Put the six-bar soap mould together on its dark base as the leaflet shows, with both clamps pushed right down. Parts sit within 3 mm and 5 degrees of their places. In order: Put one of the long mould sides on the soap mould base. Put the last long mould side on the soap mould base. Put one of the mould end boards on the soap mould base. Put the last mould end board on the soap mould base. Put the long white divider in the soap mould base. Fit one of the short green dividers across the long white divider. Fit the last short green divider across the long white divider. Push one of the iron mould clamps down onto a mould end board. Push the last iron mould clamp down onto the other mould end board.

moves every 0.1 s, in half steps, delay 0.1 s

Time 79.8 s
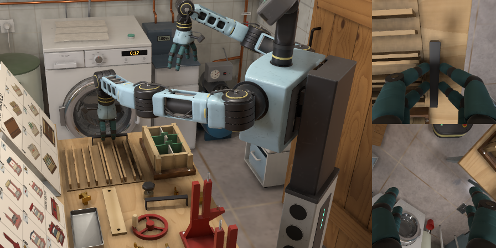C529 R502682710500600500445500416112t519434631i519566631m481566631r481434631e572657713 L435731646500600500479500598013t519516631i519486631m481486631r481515631e478663583

L516418498t500483492i500526485
L534394499m500527485
L568396498500498500500
L599412498i500526486e483452459
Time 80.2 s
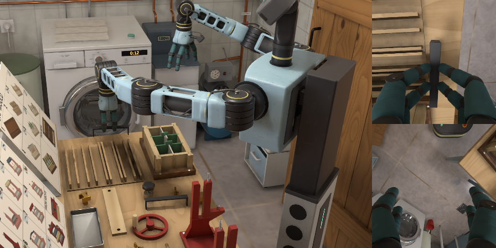C529 R502682710500600500445500416112t519434631i519566631m481566631r481434631e572657713 L437720646500600500478499598010t519514630i519488630m481487631r481513631e476658579

L625442498497496499500
L638466499497494499500
L643488499
L640496498498494496500
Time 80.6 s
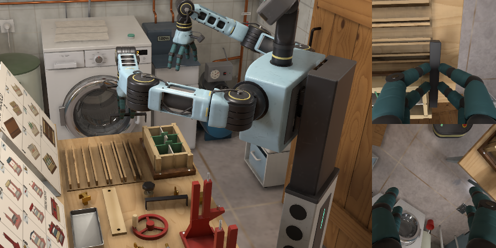C529 R502682710500600500445500416112t519434631i519566631m481566631r481434631e572657713 L455708646499600500476500597010t519514630i519488630m481487631r481513631e473651571

L623504499
L599506498
L569512500
L543514499
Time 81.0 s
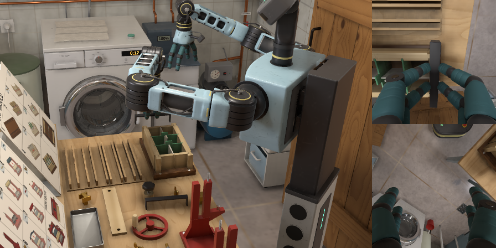C529 R502682710500600500445500416112t519434631i519566631m481566631r481434631e572657713 L476708646499600500474500596010t519514630i519488630m481487631r481513631e473651569

L522512500
hold
hold
L503498497
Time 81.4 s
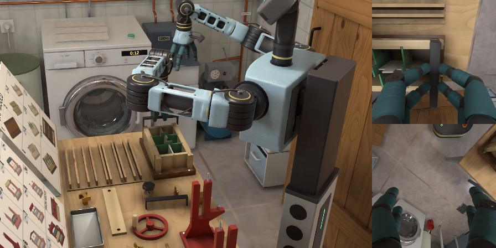C529 R502682710500600500445500416112t519434631i519566631m481566631r481434631e572657713 L482711646500600499474501596010t519514630i519488630m481487631r481513631e473652570

hold
hold
L501498497501500502500
L504500498500498504500
L504504498500496504500
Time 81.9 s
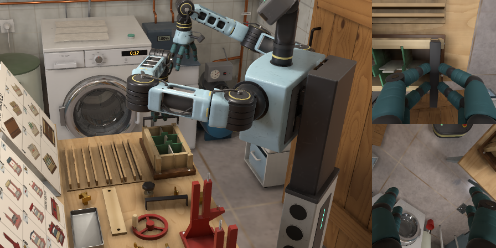C529 R502682710500600500445500416112t519434631i519566631m481566631r481434631e572657713 L482711646500600499474500596010t519514630i519488630m481487631r481513631e473652570

L504508498500496504500
L503508497
L500506496
L497504497
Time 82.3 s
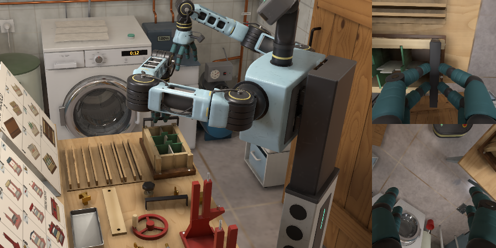C529 R502682710500600500445500416112t519434631i519566631m481566631r481434631e572657713 L482712646497600499472500596010t519514630i519488630m481487631r481513631e473652571

L497506497501500497500
L497508497502500495500
L499510498502500495500
L501512497
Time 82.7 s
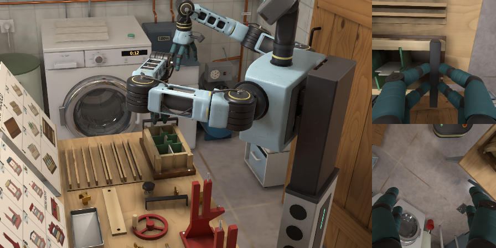C529 R502682710500600500445500416112t519434631i519566631m481566631r481434631e572657713 L481713646499600500472500596010t519514630i519488630m481487631r481513631e473652570

L501512497501500497500
L501512497
L502512499
L502512499
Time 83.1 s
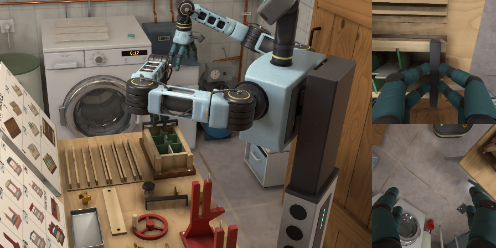C529 R502682710500600500445500416112t519434631i519566631m481566631r481434631e572657713 L481716646501600500472500596010t519514630i519488630m481487631r481513631e473654570

L504510498
L503510497
L503510497
L501510497
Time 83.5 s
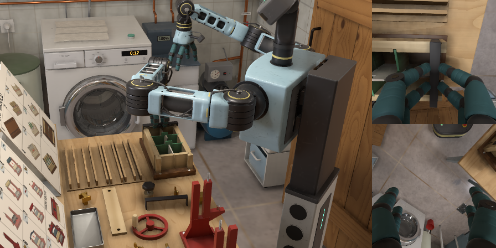C529 R502682710500600500445500416112t519434631i519566631m481566631r481434631e572657713 L482718646501600500472500596010t519514630i519488630m481487631r481513631e473655570

L501512497
hold
L501504497
hold
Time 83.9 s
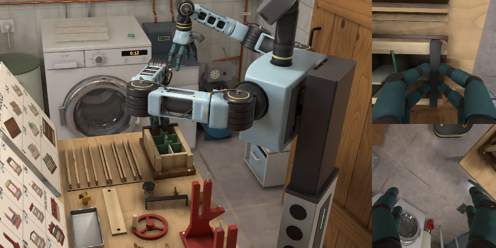C529 R502682710500600500445500416112t519434631i519566631m481566631r481434631e572657713 L482720646501600500472500596010t519514630i519488630m481487631r481513631e473656570

hold
Lt500492497i500514494m500515494r500485494
L503498497t500501500i500500501m500501500r500501500
Lt500502500i500498500m500498500r500502500
L503492497t500504500i500496500m500496500r500504500
L501472497t500510500i500488499m500488499r500511499
L501442497t500512501i500487500m500487500r500512500
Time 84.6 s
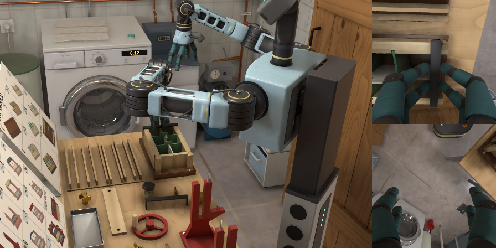C529 R502682710500600500445500416112t519434631i519566631m481566631r481434631e572657713 L482719646501600500472500596016t519518630i519485631m481484631r481517631e473656570

L500410496t500507501i500490500m500491500r500508500
L500390489
L496400476
L494424466e498464475
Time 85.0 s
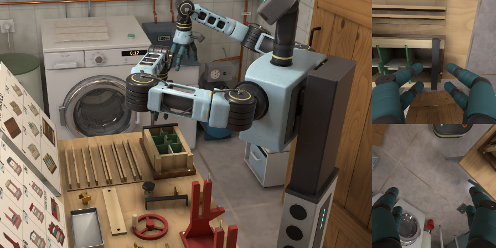C529 R502682710500600500445500416112t519434631i519566631m481566631r481434631e572657713 L482704645501600501472499596036t519527631i519474631m481474631r481526631e473650569

L496456469
hold
hold
hold
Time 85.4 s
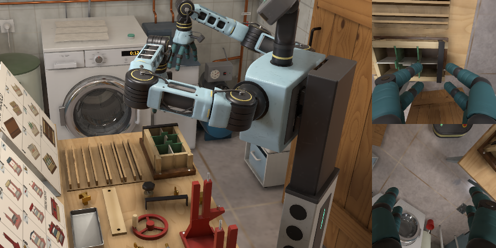C529 R502682710500600500445500416112t519434631i519566631m481566631r481434631e572657713 L481697641501600501472500596036t519526631i519474631m481474631r481526631e473646564

hold
hold
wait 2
B499494502
B499484506
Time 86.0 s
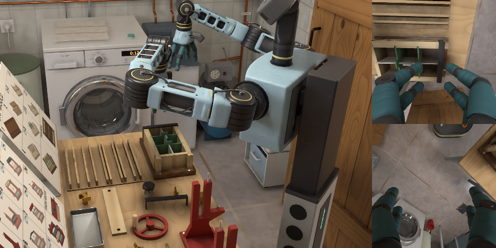C529 R502682710500600500445500416112t519434631i519566631m481566631r481434631e572657713 L481697641501600500472500596036t519526631i519474631m481474631r481526631e473645564

B498473511
B497463515
B496454518
B496446521
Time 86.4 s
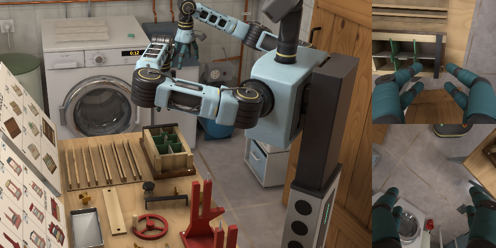C529 R505682715500600500448500415112t519434631i519566631m481566631r481434631e575657721 L485697645501600500469500595036t519526631i519474631m481474631r481526631e480645570

B496441524
B496438525
B496438525
B496439524
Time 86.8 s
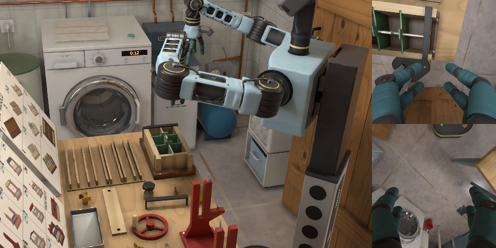C529 R511682730500600500454500411112t519434631i519566631m481566631r481434631e581657740 L497697658501600500463500593036t519526631i519474631m481474631r481526631e496646582

B496443523
B496448521
B496456518
B497465514
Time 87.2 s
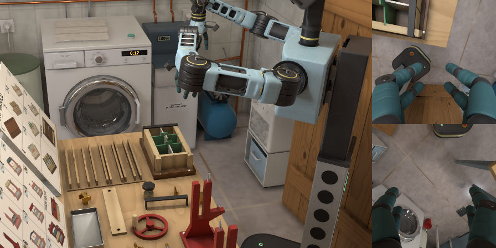C529 R517682745500600500460500408112t519434631i519566631m481566631r481434631e586657759 L507697673501600500456500590036t519526631i519474631m481474631r481526631e512646595

B498475510
B499486505
hold
hold
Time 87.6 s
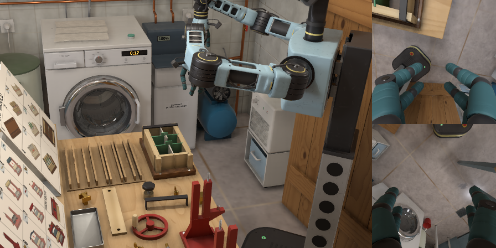C529 R519682751500600500463500407112t519434631i519566631m481566631r481434631e587657768 L512697679501600500454500589036t519526631i519474631m481474631r481526631e519646602

hold
hold
hold
hold
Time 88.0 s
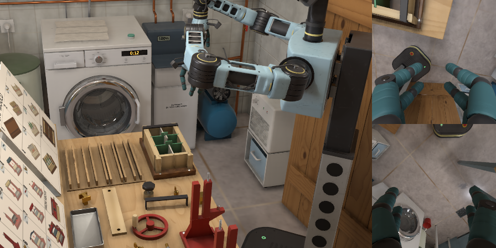C529 R519682750500600500463500407112t519434631i519566631m481566631r481434631e588657768 L512697678501600500454500589036t519526631i519474631m481474631r481526631e519646602

hold
hold
L498496475
L494492448
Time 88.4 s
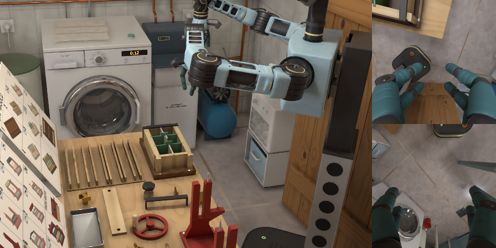C529 R519682751500600500463500407112t519434631i519566631m481566631r481434631e588657768 L512697679501600500454500589036t519526631i519474631m481474631r481526631e519645602

L487492406
L482494373500502500500
L477498351500504500500
L475498341498506501500
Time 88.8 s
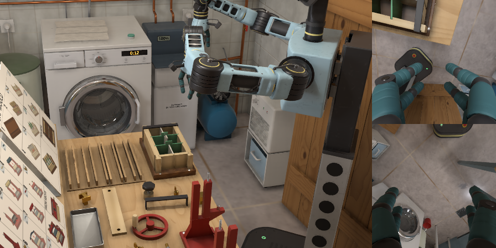C529 R519682751500600500463500407112t519434631i519566631m481566631r481434631e588657768 L510696666500600501454499589036t519526631i519474631m481474631r481526631e520646590

L477500339497508499500
L477500339497512499500
L477500341497514499500
L477500341497514499500
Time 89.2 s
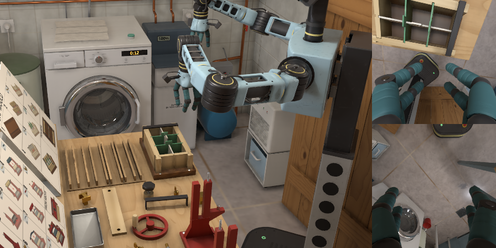C529 R519682751500600500463500407112t519434631i519566631m481566631r481434631e588657768 L505696639500600501458499591036t519526631i519474631m481474631r481526631e530649566

L479498340498514501500
L479498340498514501500
L477498339496514502500
L477500339496514500500
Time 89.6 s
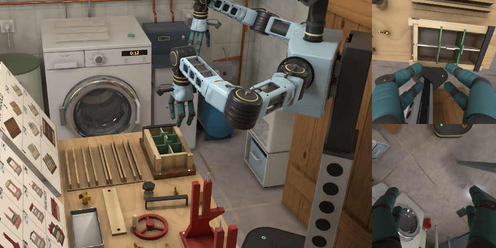C529 R519682751500600500463500407112t519434631i519566631m481566631r481434631e587657768 L501696612500600502466498594036t519526631i519474631m481474631r481526631e545652550

L477506341496514500500
L478512342497514499500
L479526344498512501500e556510473
L479542349498512501500
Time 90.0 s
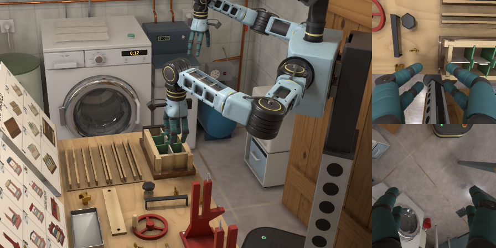C529 R519682751500600500463500407112t519434631i519566631m481566631r481434631e587657768 L497697585501600501474499596036t519526631i519474631m481474631r481526631e559654542

L482570362496510502500
L484592383496508502500
L489608416
L494608444
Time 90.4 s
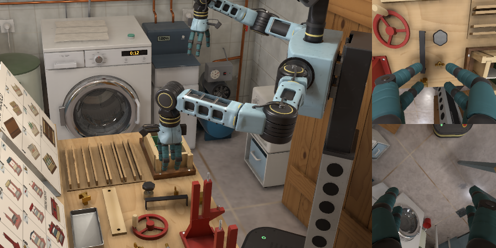C529 R519682750500600500463500407112t519434631i519566631m481566631r481434631e587657768 L492709559501600501480499598036t519526631i519474631m481474631r481526631e566655539

L499588470499502503500
L501564487
L503536497
hold
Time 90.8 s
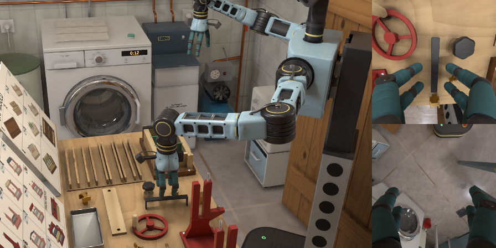C529 R519682751500600500463500407112t519434631i519566631m481566631r481434631e587657768 L492724554501600501481499598036t519526631i519474631m481474631r481526631e566655539

hold
hold
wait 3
L502498504
L500498504
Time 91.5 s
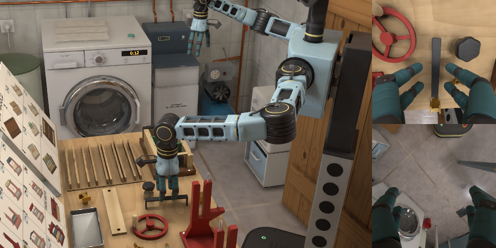C529 R519682751500600500463500407112t519434631i519566631m481566631r481434631e587657768 L492725554500600500481500598036t519526631i519474631m481474631r481526631e566655539

hold
hold
hold
L506506504498502501500t500495500i500504500m500504500r500495500
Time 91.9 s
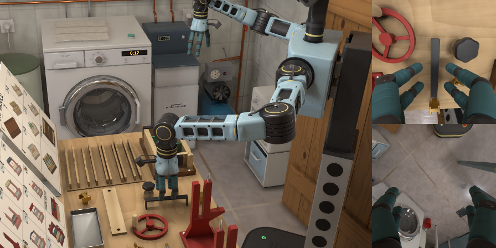C529 R519682751500600500463500407112t519434631i519566631m481566631r481434631e587657768 L491725554500600500481500598036t519526631i519474631m481474631r481526631e565655539

L509516505
L509524505t500495500i500504500m500504500
L505524502t500495500i500504500m500504500r500495500
L503520501t500495500i500504500m500504500r500495500
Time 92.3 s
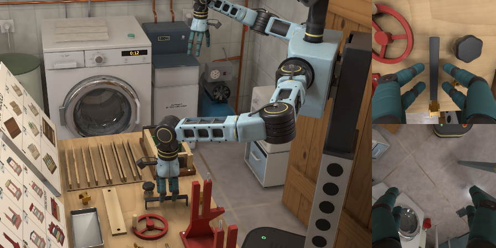C529 R519682751500600500463500407112t519434631i519566631m481566631r481434631e587657768 L492728555500600500482500598028t519521631i519477631m481478631r481522631e565655539

L503514501t500495500i500504500m500504500
Lt500495500i500504500m500504500r500495500
Lt500495500i500504500m500504500r500495500
Lt500495500i500504500m500504500
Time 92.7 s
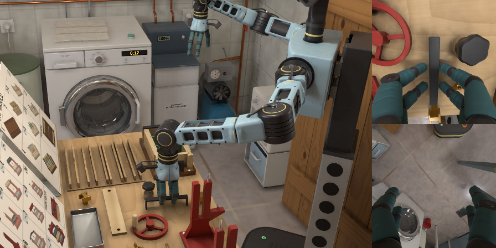C529 R519682751500600500463500407112t519434631i519566631m481566631r481434631e587657768 L492731555500600500482500598016t519515631i519482631m481483631r481516631e565655539

Lt500495500i500504500m500504500r500495500
Lt500501500i500499500m500499500r500495500
L503494501t500496498i500505498m500505498r500495498
L503476501t500489495i500516493m500516493r500485493
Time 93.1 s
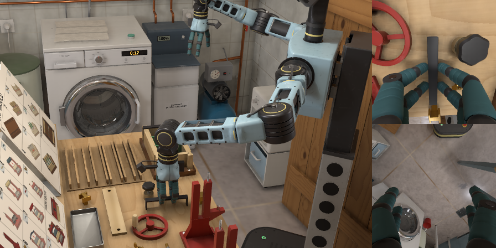C529 R519682751500600500463500407112t519434631i519566631m481566631r481434631e587657768 L492731555500600500482500598014t519513631i519483631m481483631r481513631e565655539

L501450502t500482492i500526488m500526488r500476487
L503416507t500482491i500528486m500528486r500474485
L504392520r500474485
L509394553
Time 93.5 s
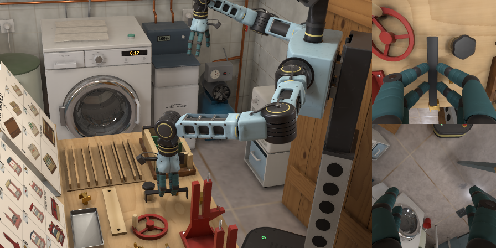C529 R519682750500600500463500407112t519434631i519566631m481566631r481434631e587657768 L492722555500600500482500598010t519511630i519485630m481485630r481511631e566655539

L510414591
L512446623499494498500
L514470637499488498500
L516488643501486497500
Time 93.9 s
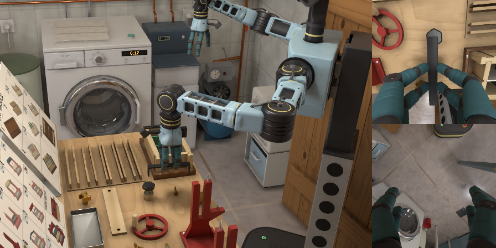C529 R519682751500600500463500407112t519434631i519566631m481566631r481434631e587657768 L493709570499600499480501598010t519511630i519485630m481485630r481511630e565654539

L515496641502488499500
L514502624
L513506600
L511510569
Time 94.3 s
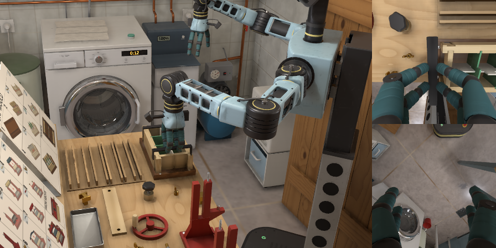C529 R519682751500600500463500407112t519434631i519566631m481566631r481434631e587657768 L495708593500600499474501597010t519511630i519485630m481485630r481511630e555655543

L509514542
L504510520
hold
hold
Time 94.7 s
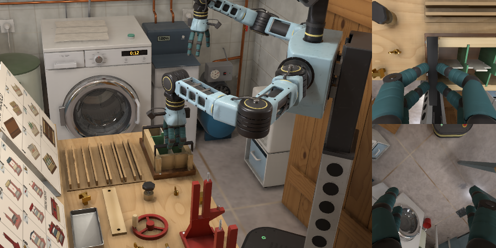C529 R519682751500600500463500407112t519434631i519566631m481566631r481434631e587657768 L496710600500600499474501596010t519511630i519485630m481485630r481511630e551656546

L503498501
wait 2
L505498502499502503500
L507500506498504505500
L509502507499504507500
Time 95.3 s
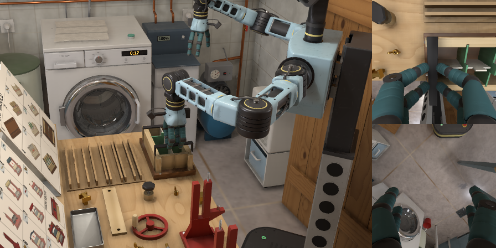C529 R519682751500600500463500407112t519434631i519566631m481566631r481434631e587657768 L496710600499600499475501597010t519511630i519485630m481485630r481511630e551656546

L509506507499502507500
L505508502
hold
L497504499
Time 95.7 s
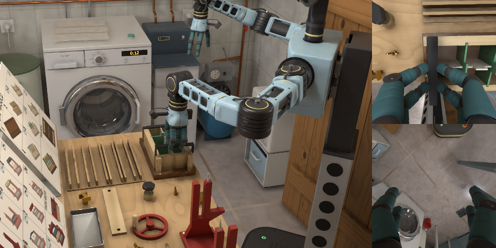C529 R519682751500600500463500407112t519434631i519566631m481566631r481434631e587657768 L497712601496600498475500597010t519511630i519485630m481485630r481511630e552656546

L497506499501500497500
L498508501502500495500
L501510502501500493500
L503510501
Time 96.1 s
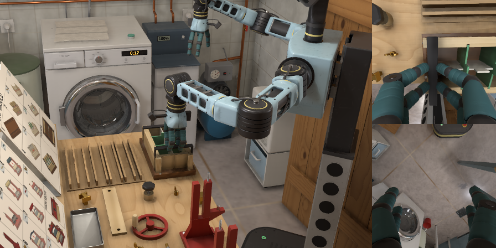C529 R519682751500600500463500407112t519434631i519566631m481566631r481434631e587657768 L496713601498600499475500597010t519511630i519485630m481485630r481511630e551656546

L503512501
L504512498
L502510499
L502510499
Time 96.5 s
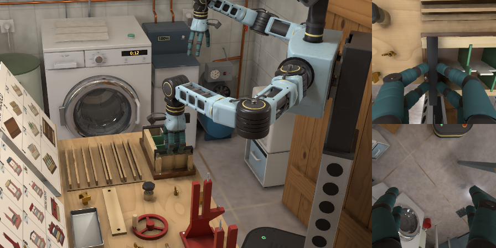C529 R519682751500600500463500407112t519434631i519566631m481566631r481434631e587657768 L496716601500600499475501597010t519511630i519485630m481485630r481511630e550656546

L503510501
L503510501
L503510501
L503510501
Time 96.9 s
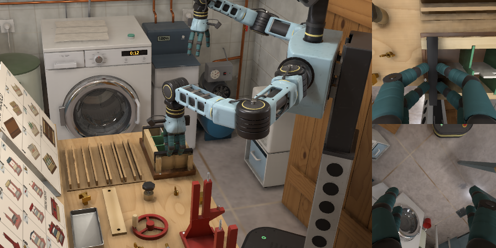C529 R519682751500600500463500407112t519434631i519566631m481566631r481434631e587657768 L496718601499600499475501597010t519511630i519485630m481485630r481511630e550657546

L503510501
L503508501
hold
hold
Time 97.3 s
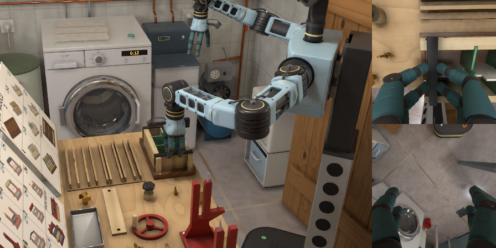C529 R519682751500600500463500407112t519434631i519566631m481566631r481434631e587657768 L496719601499600499475501597010t519511630i519485630m481485630r481511631e550657547

hold
Lt500490496i500517493m500517493r500484493
L503498501t500498499i500503499m500503499r500497499
L503496501t500502500i500498500m500498500r500502500
L503492501t500504500i500496500m500496500r500504500
L503472501t500509500i500492500m500492500r500509500
L504448500t500523500i500478500m500478500r500523500
L506416504t500523500i500480500m500480500r500523500
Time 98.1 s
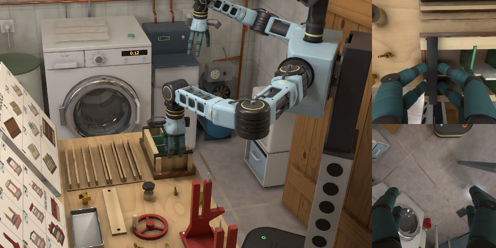C529 R519682751500600500463500407112t519434631i519566631m481566631r481434631e587657768 L496718601499600499475501597018t519515630i519481631m481481631r481515631e550657546

L509396511t500517500i500486500m500485500
L522392532m500494500
Re496500500 L536404555e470482521
L550434579r500501500e460484529
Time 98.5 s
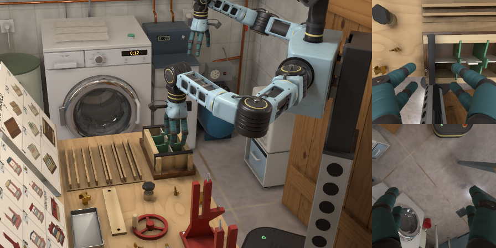C529 R519682751500600500463500407112t519434631i519566631m481566631r481434631e587657768 L497702603499600500475500597059t519537631i519463631m481463631r481537631e550655547

L556462594e454486536
L555486590
L546496574
L530498546
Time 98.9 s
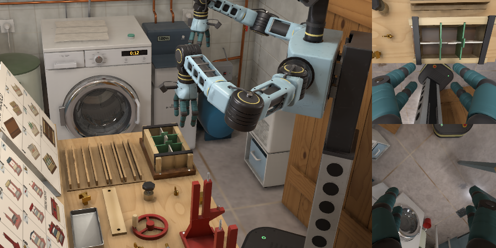C529 R519682751500600500463500407112t519434631i519566631m481566631r481434631e587658767 L506694617499600499475501597059t519538631i519462631m481462631r481538631e543653552

hold
hold
L504500500
hold
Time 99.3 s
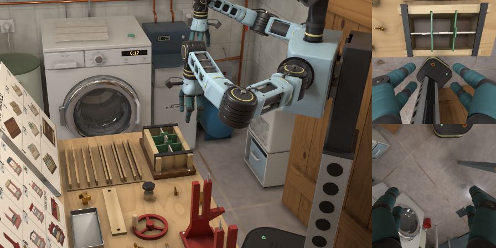C529 R519682751500600500463500407112t519434631i519566631m481566631r481434631e587658767 L509694622499600499475501597059t519538631i519462631m481462631r481538631e540652554

hold
hold
hold
hold
